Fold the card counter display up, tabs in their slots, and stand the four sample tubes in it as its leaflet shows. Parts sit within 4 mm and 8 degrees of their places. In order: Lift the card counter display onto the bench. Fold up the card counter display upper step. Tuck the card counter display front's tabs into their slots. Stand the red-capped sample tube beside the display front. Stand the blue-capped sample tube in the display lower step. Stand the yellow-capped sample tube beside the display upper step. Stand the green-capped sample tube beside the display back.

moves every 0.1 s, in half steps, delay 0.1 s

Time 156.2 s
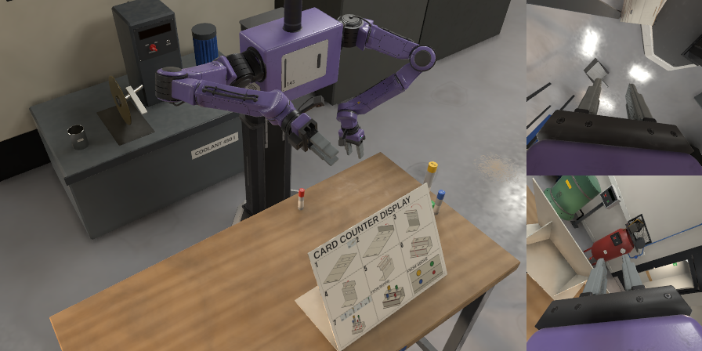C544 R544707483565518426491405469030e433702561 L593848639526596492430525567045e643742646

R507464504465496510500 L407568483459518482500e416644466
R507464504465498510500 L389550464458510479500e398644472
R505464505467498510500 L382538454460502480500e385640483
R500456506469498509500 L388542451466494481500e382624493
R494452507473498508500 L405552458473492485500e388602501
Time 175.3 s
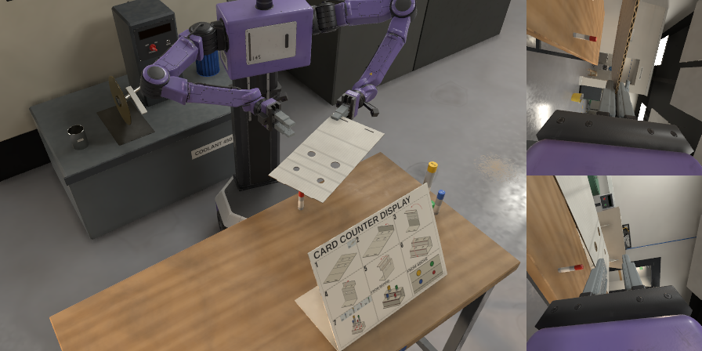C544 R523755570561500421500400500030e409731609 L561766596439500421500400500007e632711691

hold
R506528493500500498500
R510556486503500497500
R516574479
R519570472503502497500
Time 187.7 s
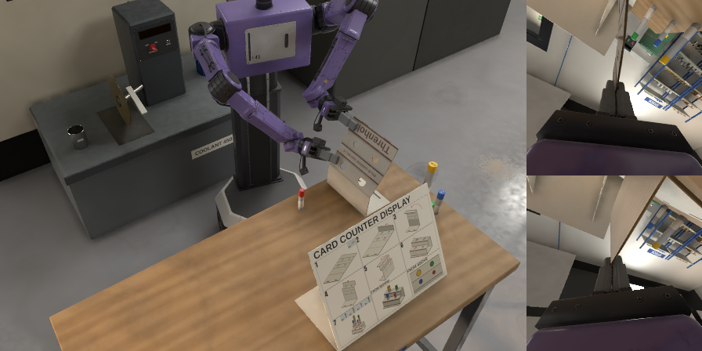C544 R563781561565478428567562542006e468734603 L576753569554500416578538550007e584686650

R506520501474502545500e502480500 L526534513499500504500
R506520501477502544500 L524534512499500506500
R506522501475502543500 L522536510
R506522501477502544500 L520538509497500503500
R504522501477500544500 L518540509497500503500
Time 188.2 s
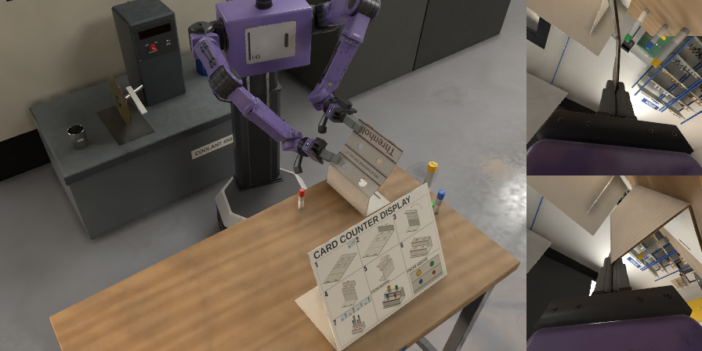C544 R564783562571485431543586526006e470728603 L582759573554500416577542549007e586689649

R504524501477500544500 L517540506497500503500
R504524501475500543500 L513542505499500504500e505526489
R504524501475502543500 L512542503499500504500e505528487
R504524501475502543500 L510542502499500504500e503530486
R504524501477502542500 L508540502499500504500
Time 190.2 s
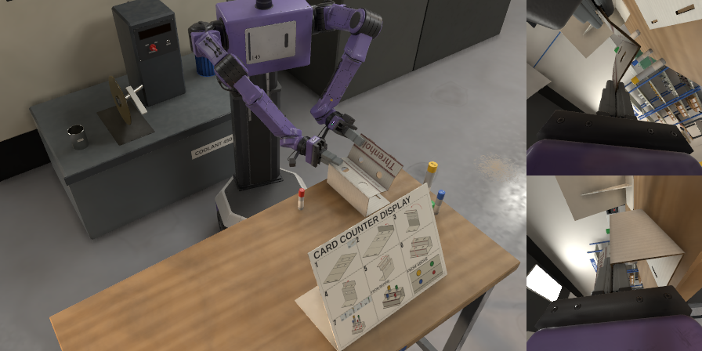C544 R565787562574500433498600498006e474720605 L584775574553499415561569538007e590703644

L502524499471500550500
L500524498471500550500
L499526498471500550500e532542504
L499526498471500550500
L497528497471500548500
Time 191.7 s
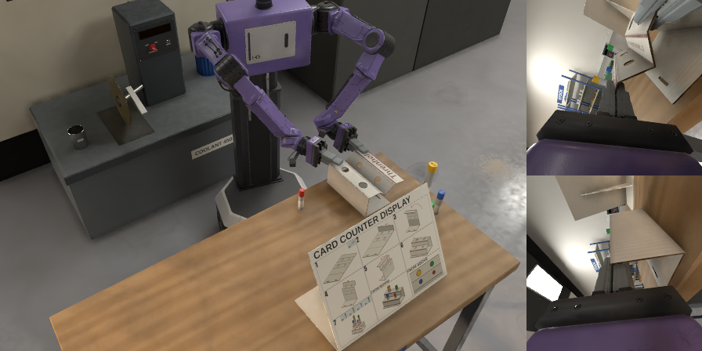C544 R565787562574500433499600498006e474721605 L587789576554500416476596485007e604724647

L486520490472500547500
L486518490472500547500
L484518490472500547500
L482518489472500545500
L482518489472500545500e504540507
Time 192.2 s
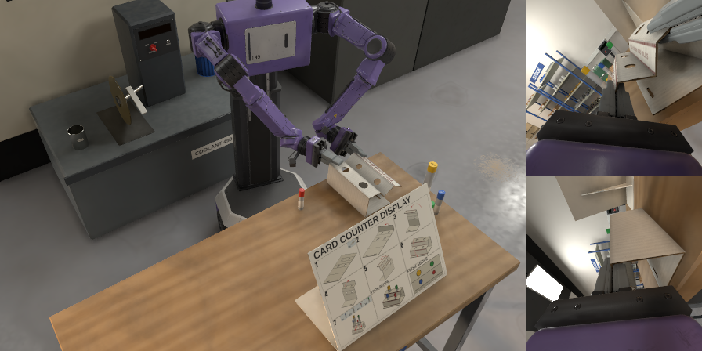C544 R565787562574499433499600498006e474721605 L586793575554500416449579467007e606731649

L483516487472500545500
L481514487472502547500
L481514487472502547500
L479514486472502545500
L477514486472502545500
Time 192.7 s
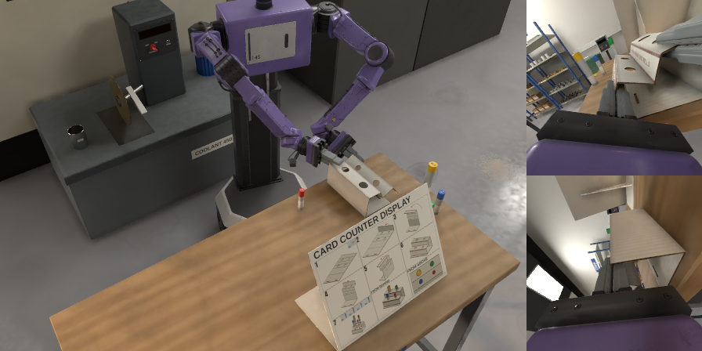C544 R565787562574499433499600498006e474721605 L584796574554500416430556455007e606737650

L477512486472500545500
R507512506 L477512486472500545500
L477512486472502545500
L475512485472502545500
L475510485473502543500
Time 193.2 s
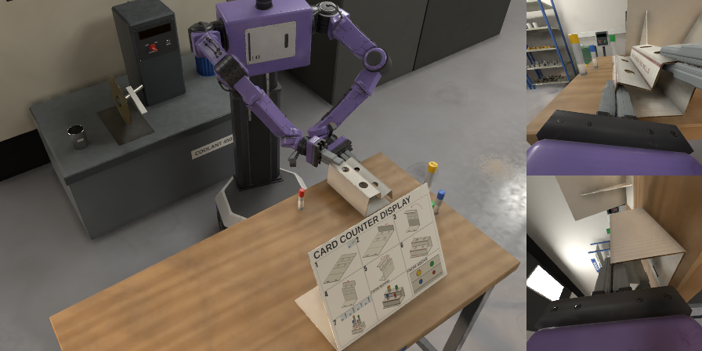C544 R565787562574499433500600499006e474721605 L581799572554500416418520447007e605744651

L480506489480502532500
L484502492
hold
hold
L491496496
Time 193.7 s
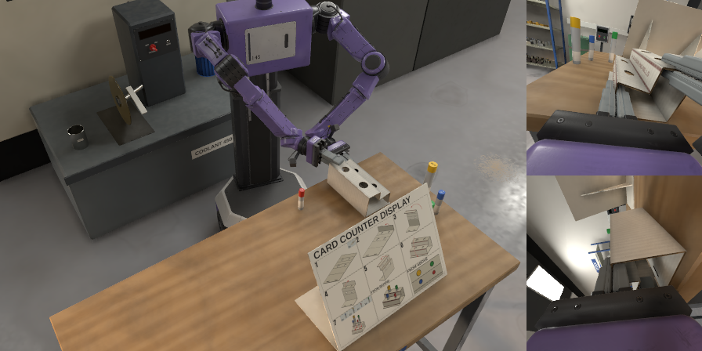C544 R565787562574499432500600499006e474721605 L580801571554500416416500446007e604747651

hold
R505512503
R501512502 L489498493
L489500493
R501512502 L489502493
L491504496
R503512503 L493506496
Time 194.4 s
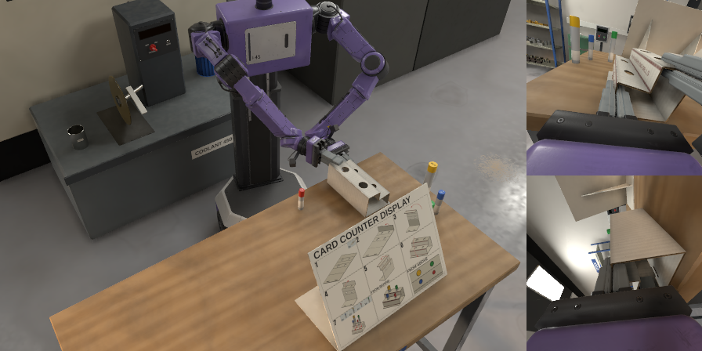C544 R565787562574499432500600499006e474721605 L579801570554500416416500446007e604747651

L493508496
L493512496
L493510496
hold
hold
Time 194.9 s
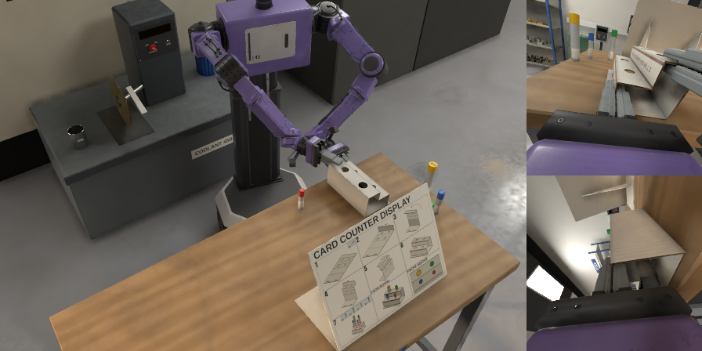C544 R565787562574499432500600498006e474721605 L579803570554500416416499446007e603749651

hold
hold
R504508501502500499510e496506499 L497502497500500498510
R502504499500500500516e493508496 L500500500500500500516
R500500498e493506496
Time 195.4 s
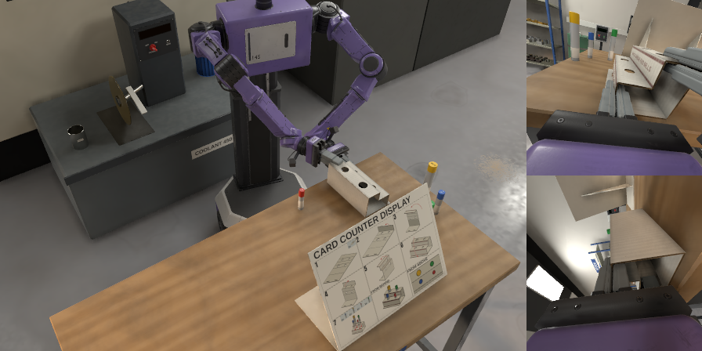C544 R565788562574500433499600499022e474722605 L578804570554500416416499446023e602749651

R491494502e496492499 L500496506
R463496532e484478496 L477498542
R432494557499500498500e475468494 L455498571502502499500
R401480558490502489500e464472489 L455494571513508499500
R384462543481506479500 L466488551525516500500
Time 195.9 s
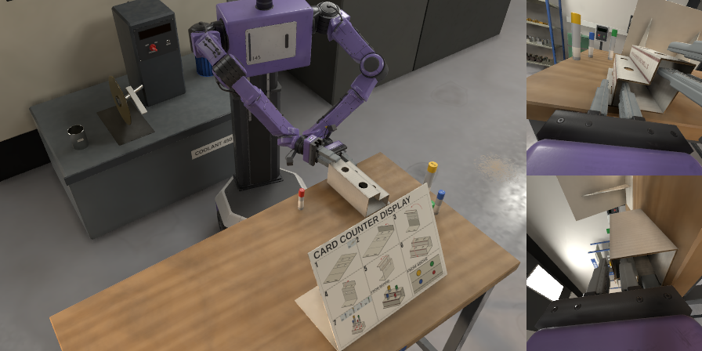C544 R559787567574499433500600498022e470718604 L575803577553500415415499447023e603747651

R370452523478506474500 L486484532535522501500
R364450509480506474500 L498484524541526500500
R358450499483506479500e435470490 L506488526541528500500
R353448494486504482500e424466491 L507488529541528502500
R352446490489504485500e415460495 L510490533541528502500
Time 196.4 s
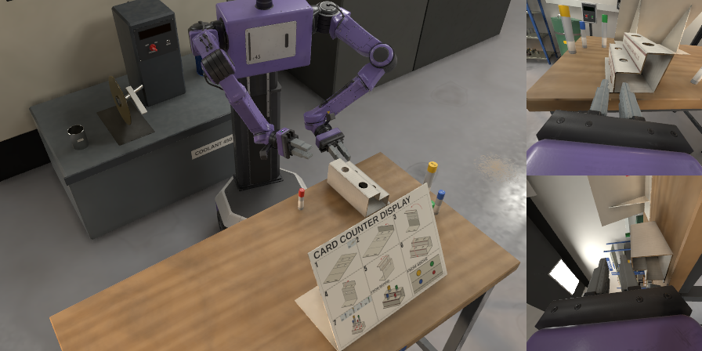C544 R533778571570480431513598485022e459712602 L573801583540522411408511461023e615738658

R353444486491502487500e411452500 L515490537543528502526
R358442481e409446508 L520494542543528502500
R362440476495502495500e407436518 L526496546543528502500
R365434472e415428528 L527498548543526502500
R366430468e424420539 L531498549545526503500
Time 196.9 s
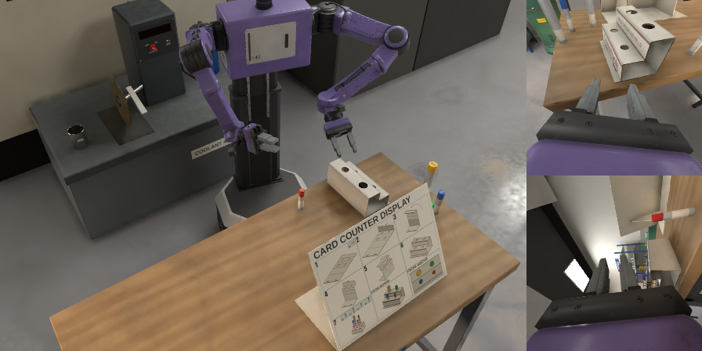C544 R505767567568473432519596480022e442700604 L576799591523548415403518484049e628729674

R369426465500500500500e440414549 L532498551544524505500
R374424460503500503500 L536496552544524505500
R379420457505498505500 L537496550544524505500
R384416452508498508500 L539494549544524505500
R387412449510498511500 L536490544544522505500
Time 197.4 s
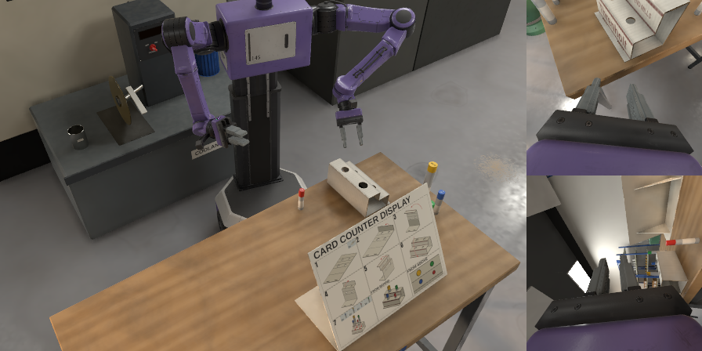C544 R480753560569475432517597482022e434682615 L583799601509572431402517506049e634721692

R390408446513498514500 L535484540546520505500
R395406443516498517500 L530476528548518506500
R397404443518498519500e552442556 L525466515548516508500
R399404444517496521500 L509450488548512508500e484450457
R402410447516498518500 L491436461546504507500e472442421
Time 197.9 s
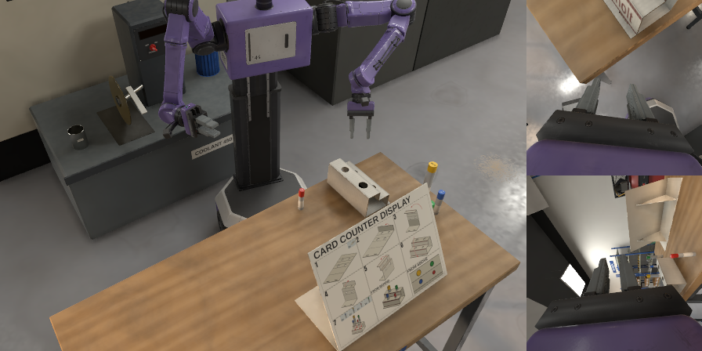C544 R459735550573490432507599492022e441669627 L590795608498589455403509523049e634714697

R427434461511498513500 L469424434540494506500
L450422413530484505500
R482486491 L436432403517476504500
L433446405508472502500
L452466430502478500500
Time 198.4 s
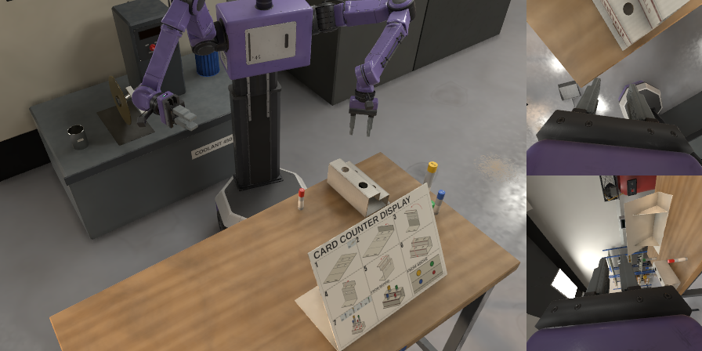C544 R448725544574499433500600498022e443667630 L583781593496597476401500517049e624704675

L472482462
hold
hold
hold
L500500500
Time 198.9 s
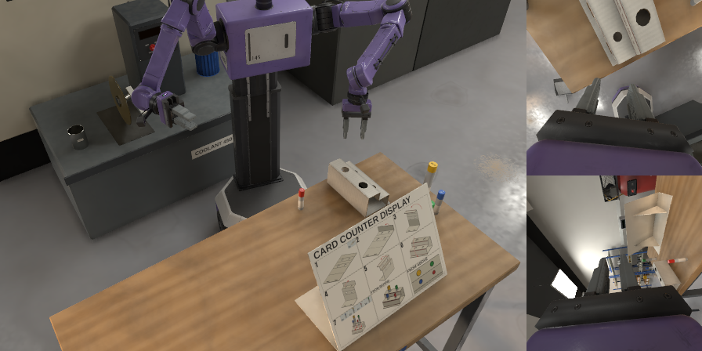C544 R448725544574499433500600498022e443667630 L578778587498597476400500509049e620702670

B502500496
B509500484
B518499468
R495504495 L498502493 B527499454
B534499445
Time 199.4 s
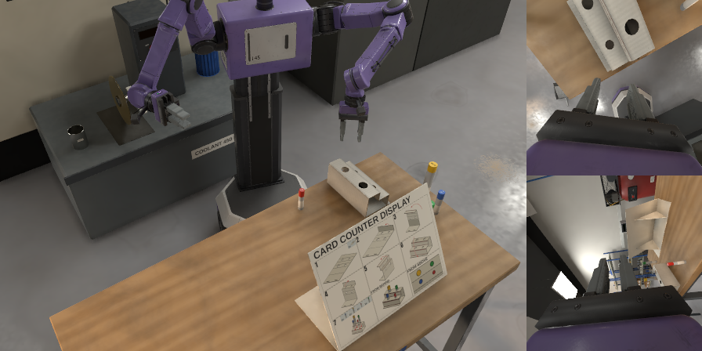C544 R438724544569499427499600498022e438667629 L570777577496597476401500516049e618702652

B538498438
L499502498 B539498432
R497498503500502500500 B538498434
R497498505 L497498503 B534498441
B528499450
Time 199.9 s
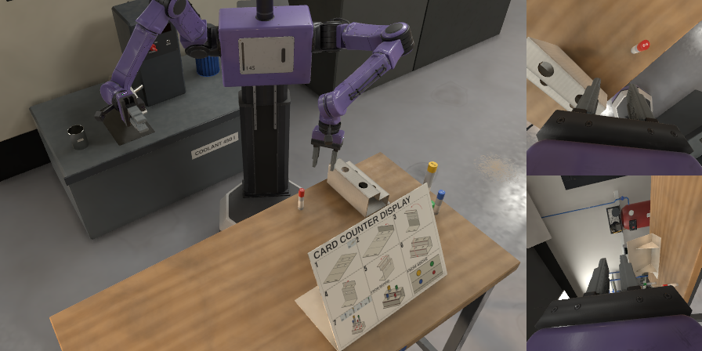C544 R405725542550499413499600499022e425667626 L541778544491597478408500538049e605702607

R501498502500500500500 B519499465
B510500482
R507496504 L507496506
hold
R505498503
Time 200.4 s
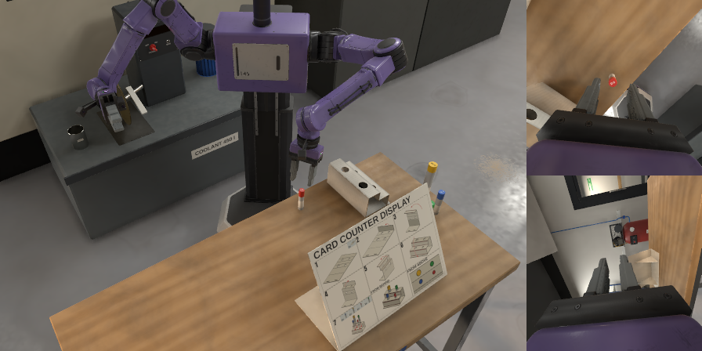C544 R393725544542499409499600499022e421667625 L530778534489597479411500546049e600702595

R500500498 L500500500
hold
hold
hold
hold
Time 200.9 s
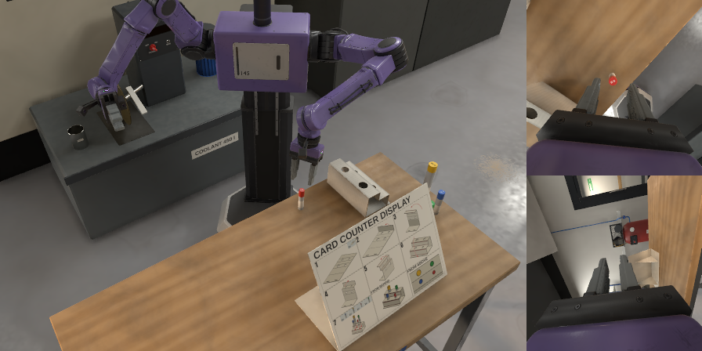C544 R393725544542499409499600499022e421667626 L529778534489597479411500546049e600702595

hold
hold
L499532498
L499566496
L499594498
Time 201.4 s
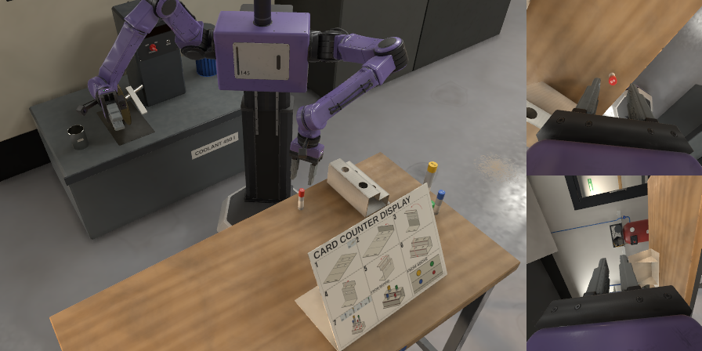C544 R393725544542499409499600499022e421667626 L529780535489597478411500546049e600704594

L500598498
L500574500
hold
hold
L500502500500500500460
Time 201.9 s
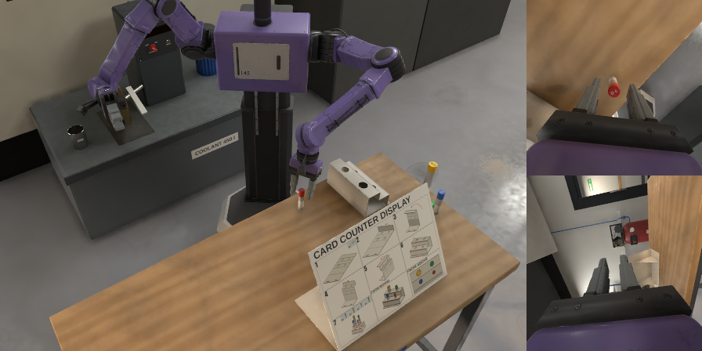C544 R393725544542499409499600499022e421667626 L529795534489597479411500546049e598709591

L500500500500500500460
L500500500500500500466
hold
L502498500
L509464504500508500500
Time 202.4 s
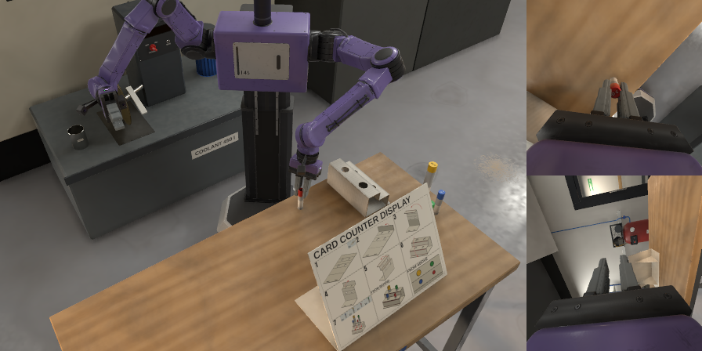C544 R393725544542499409499600499022e421667626 L529794534489597478411500546017e598709591

L518424511500518500500
L535396523500526500500
L555392536500528500500
L574404550502528500500
L589420555502528500500
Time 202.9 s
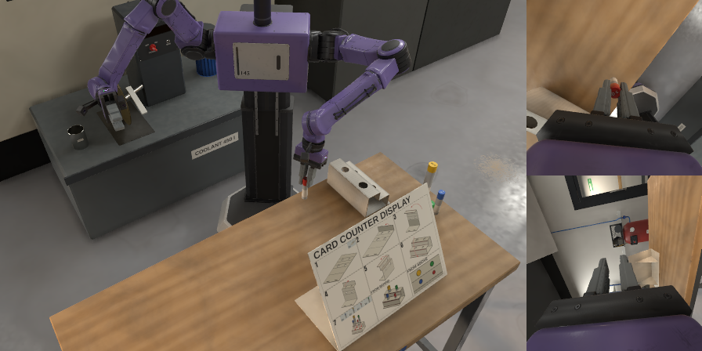C544 R393725544542499409499600499022e421667626 L533781537487597479417500556017e605704598

L600436560502526499500
L608448564502524499500
L611458567502522499500
L612464569502522499500
L615472568500522498500
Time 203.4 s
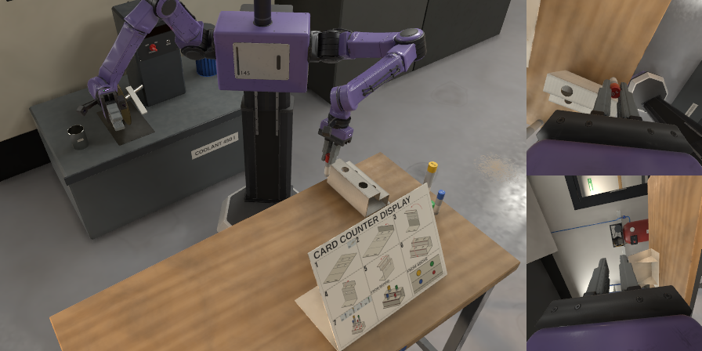C544 R393725544542499409499600499022e421667626 L553768548483597482428500569017e622706617

L613482566500520498500
L599504558502518499500
L581524547502514499500
L552526530
hold
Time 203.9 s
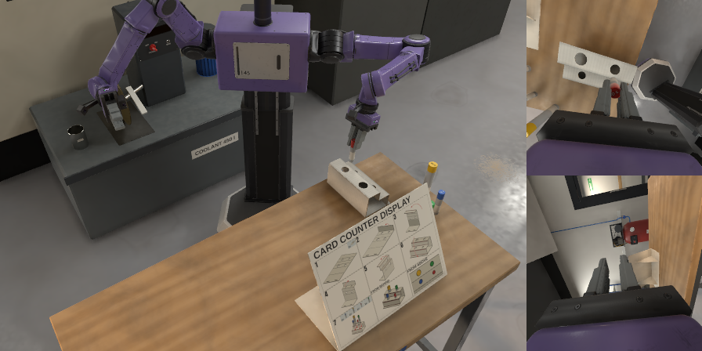C544 R393725544542499409499600499022e421667626 L574765560481597484438500578017e633723637

hold
L501502502
hold
hold
L502524500
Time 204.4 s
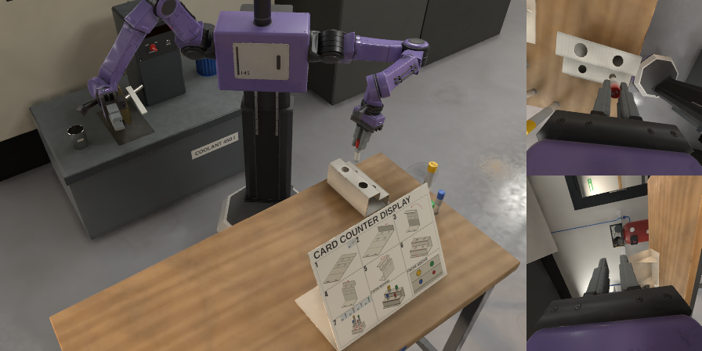C544 R393725544542499409499600499022e421667626 L577768562481597485439500579017e633727640

L500548500
L500568500
L500572500
L500562500
L500548502
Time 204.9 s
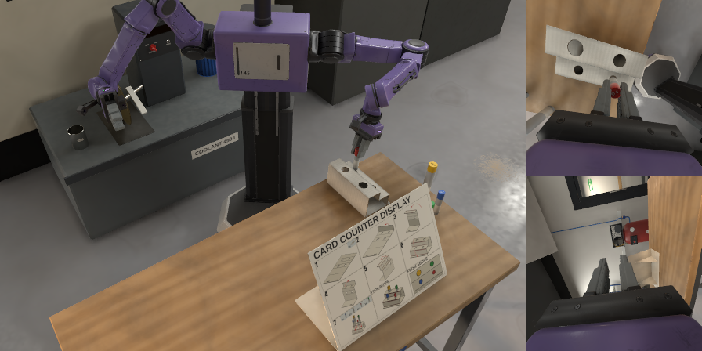C544 R393725544542499409499600499022e421667626 L577779562481597485439500579017e634729641

L500528502
hold
hold
hold
hold
L500538500
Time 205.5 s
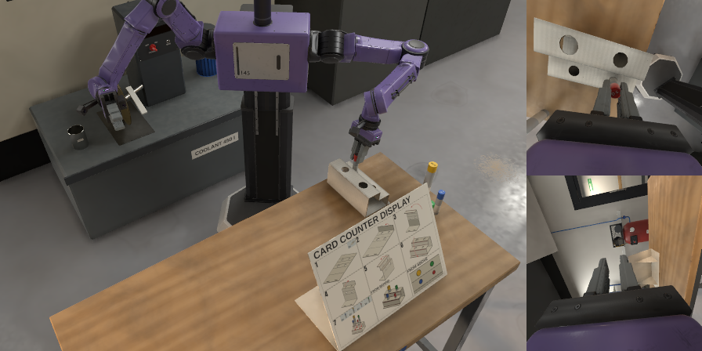C544 R393725544542499409499600499022e421667626 L577783562481597485439500579017e634730641

L500570500
L500578500
L500556500
hold
hold
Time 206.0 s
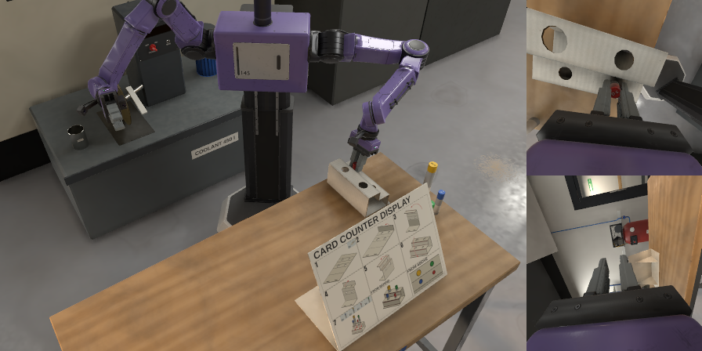C544 R393725544542499409499600499022e421667626 L577793562481597485439500579017e633730640

hold
hold
hold
L500506500502500500514
hold
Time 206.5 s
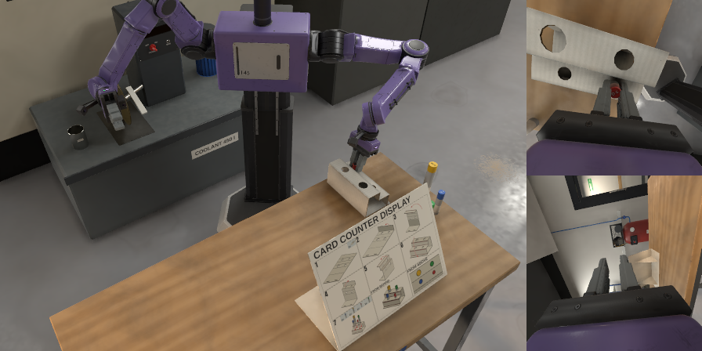C544 R393725544542499409499600499022e421667626 L577794562481597485439501579029e633730640

hold
hold
L500474500
L500428500
L515400491500494500520
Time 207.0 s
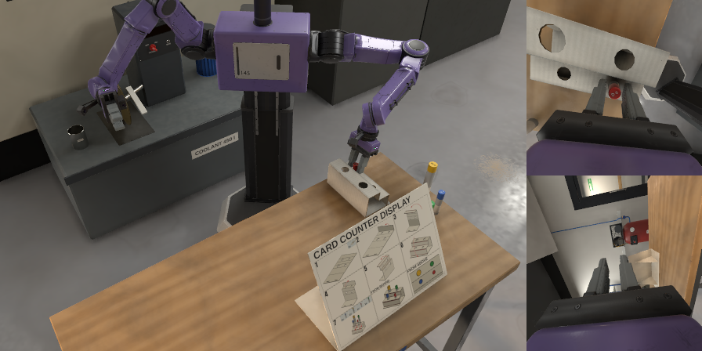C544 R393725544542499409499600499022e421667626 L577791562481597485439500579031e633730640

L543402476500484500500
L574424459500476500500
L599450444500474500500
L611468437500476500500
L616482432500478500500
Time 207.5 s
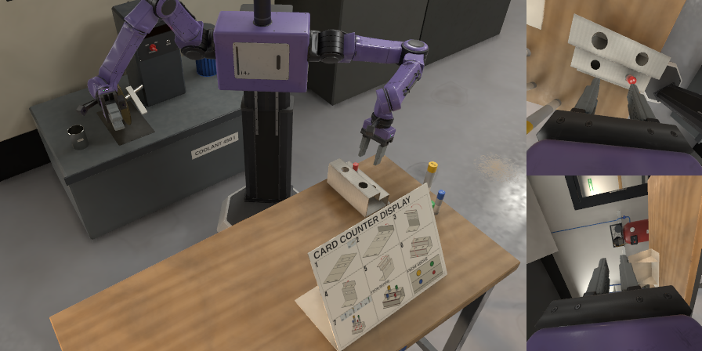C544 R393725544542499409499600499022e421667626 L591776554483597482429500570051e634730641

L618488433500480500500
L620494433500482498500
L620498433500482498500
L620502431500482498500
L621504429498482500500
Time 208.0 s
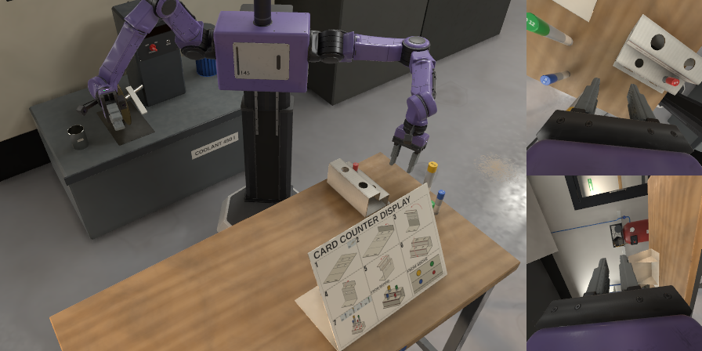C544 R393725544542499409499600499022e421667626 L614775541485597481420499561051e632722635

L620510431499480498500
L618518433499478498500
L616530434499476498500
L592532445499480498500
L559524463
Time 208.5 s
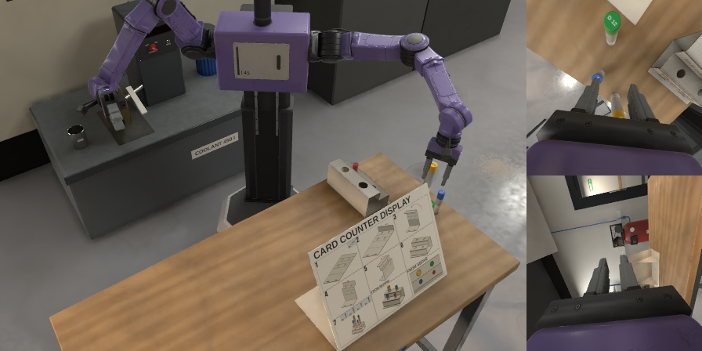C544 R393725544542499409499600499022e421667626 L635778529487597480413499550051e628715624

hold
L510504494
L502500499498498500500
hold
hold
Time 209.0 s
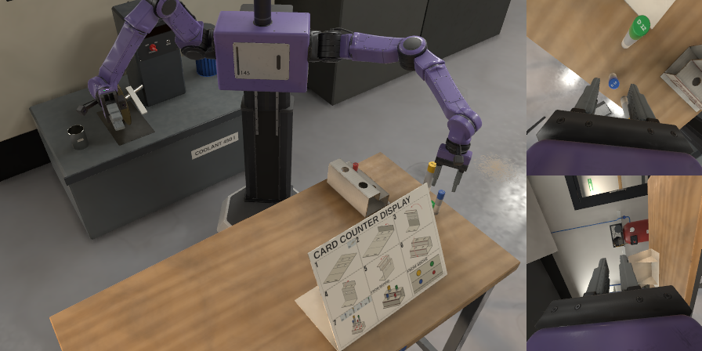C544 R393725544542499409499600499022e421667626 L640780526489597479411500546051e625715618

L498530500
L496558499
L496572501
L498564500
L500542500
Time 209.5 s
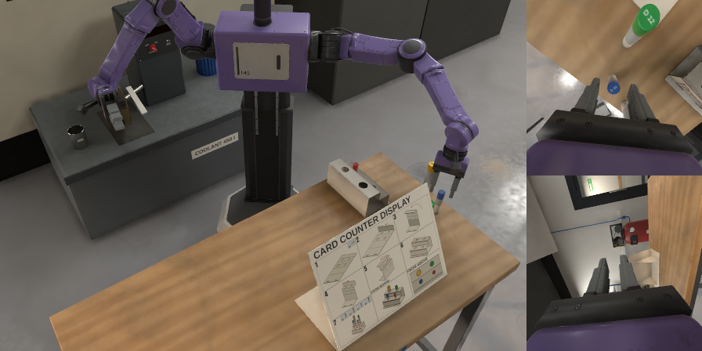C544 R393725544542499409499600499022e421667626 L640788526489597479411500546051e625716617

L500522500
hold
L500502502500500500460
L500500502500500500460
L500500502500500500461
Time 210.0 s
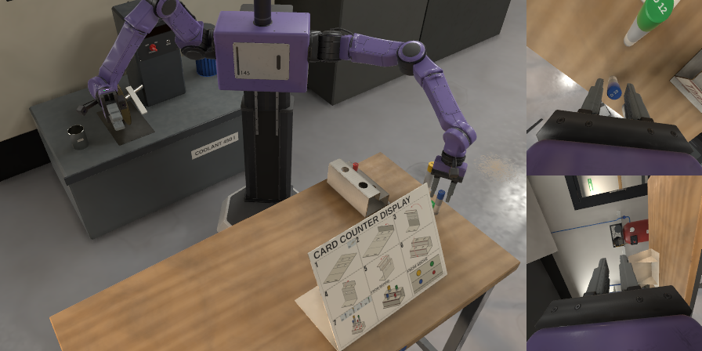C544 R393725544542499409499600499022e421667626 L640792526489597479411500546023e624718616

L500500500
L498494500500502500500
L489458503500512500500
L475418508500526500500
L448396518500536500500
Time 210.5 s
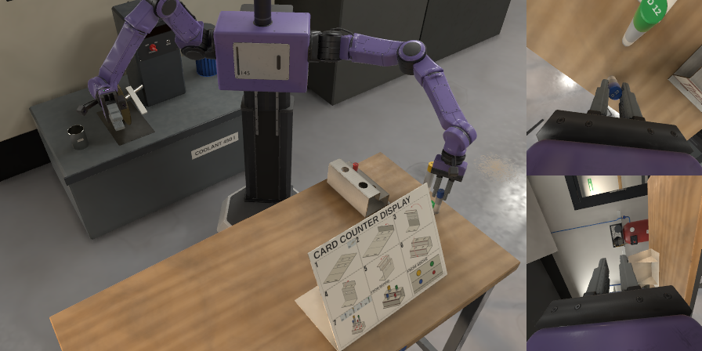C544 R393725544542499409499600499022e421667626 L638788526488597479414500550023e625717618

L418398529500542500500
L391416539500542500500
L376436543502538500500
L368452547502534500500
L366458549502532500500
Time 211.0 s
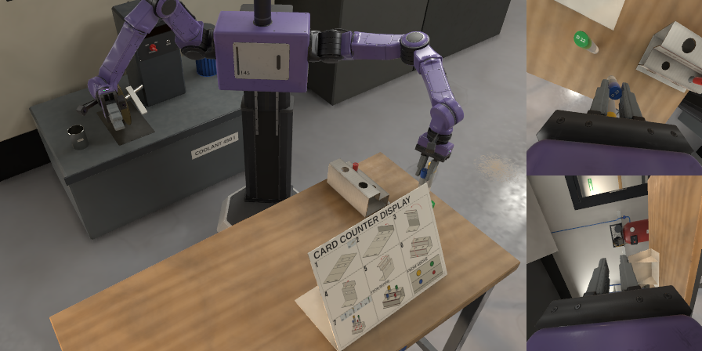C544 R393725544542499409499600499022e421667626 L619772533483597483430501571022e629714626

L364458548502530500500
L366460549500526502500
L378472544500524502500
L397486540500520502500
L431496528
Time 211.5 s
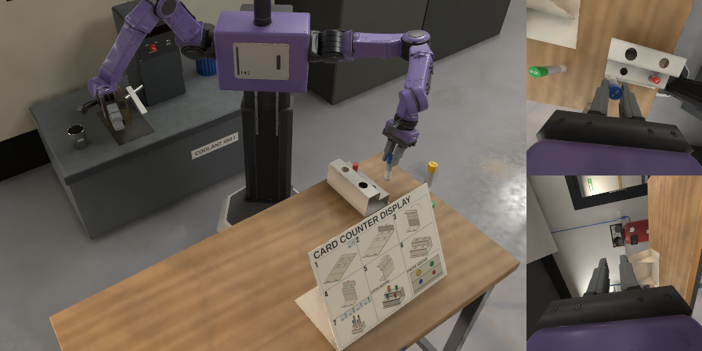C544 R393725544542499409499600499022e421667626 L596765541481597485442501582022e630715630

L463500515
hold
L496500501
hold
hold
hold
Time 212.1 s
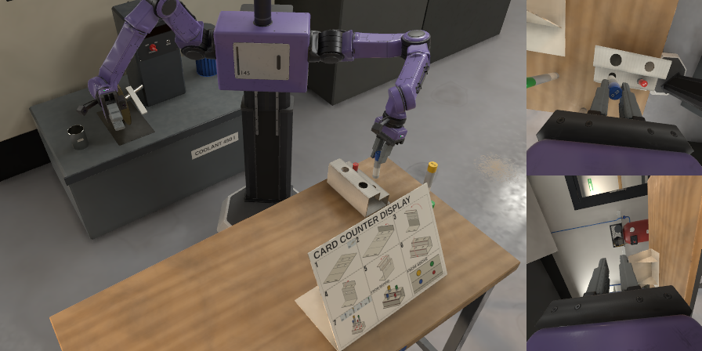C544 R393725544542499409499600499022e421667626 L589765544480597487446500584022e630715630

L500516500504500501500
L500536500506500501500
L500552500507500504500
L500556500507500504500
L500552500505500503500
L500544502
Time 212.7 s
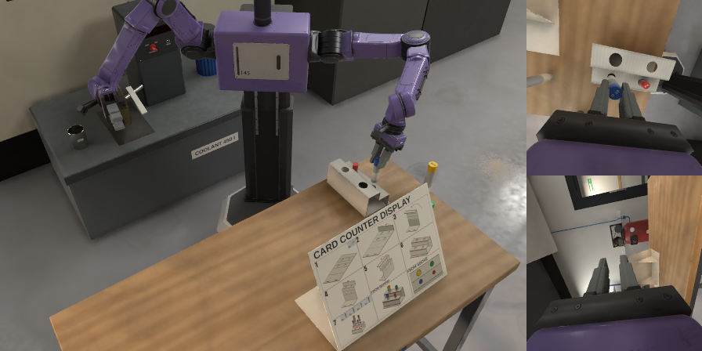C544 R393725544542499409499600499022e421667626 L589772543478597490446497584021e629715628

L500538502
L500532500
L500522500
hold
hold
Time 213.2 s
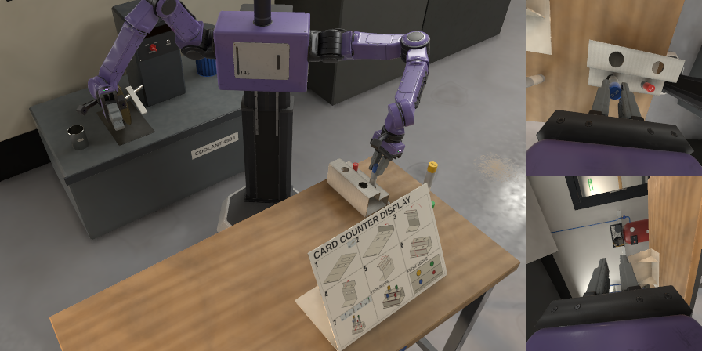C544 R393725545542499409499600498022e421667626 L589778544478597491446495584020e629715627

hold
L500504500
L500496500
L502494500496500499500
L502494500491500496500
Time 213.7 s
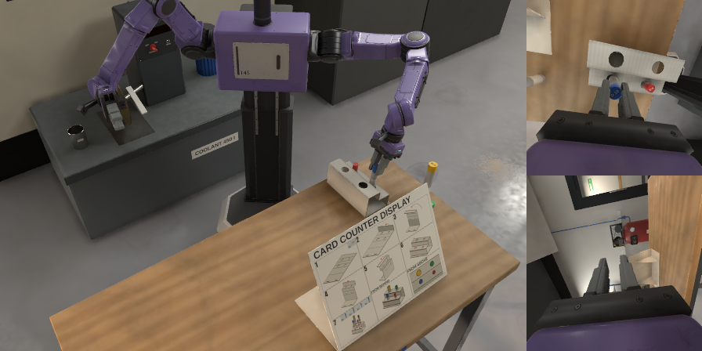C544 R393725544542499409499600499022e421667626 L589778544478597491446495584020e629715627

hold
L500500502
L500508500
L500516500
L500514498
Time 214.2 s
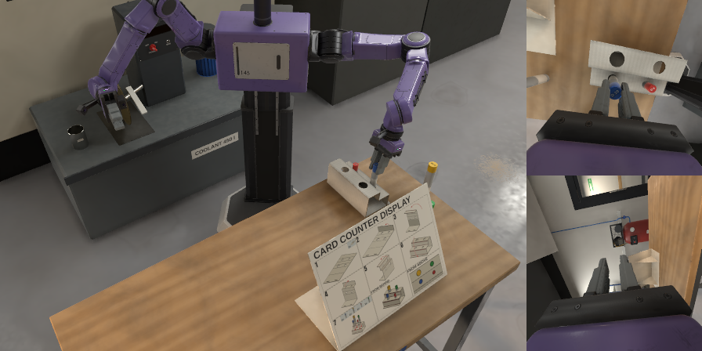C544 R393725544542499409499600499022e421667626 L589778544480597487446500584020e630717629

hold
hold
L500500502
hold
hold
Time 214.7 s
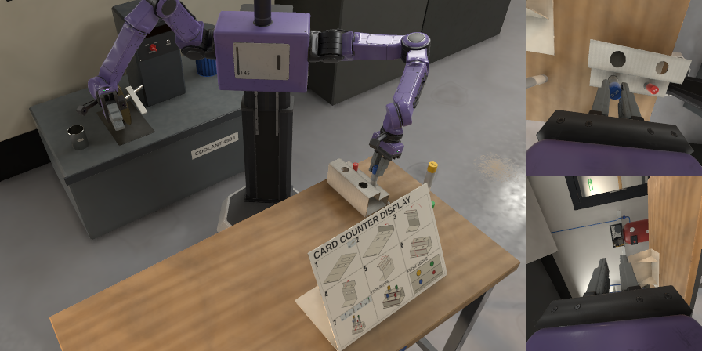C544 R393725544542499409499600499022e421667626 L589780544479597487446500584020e630717629

L500538500
L500572500
L500578500
L500556500
L500528500498500500500
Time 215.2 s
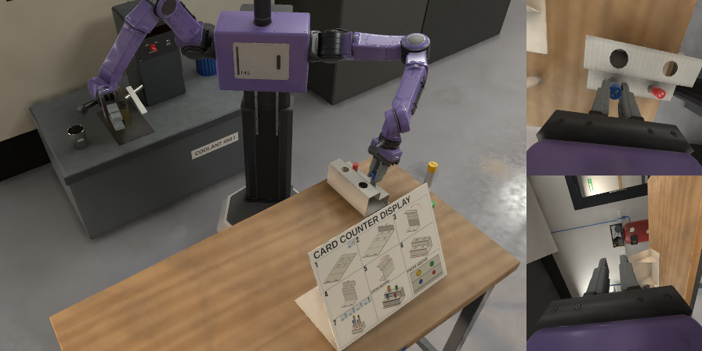C544 R393725544542499409499600499022e421667626 L589788544480597488446499584020e630717627

hold
hold
hold
hold
L500504500502500500514
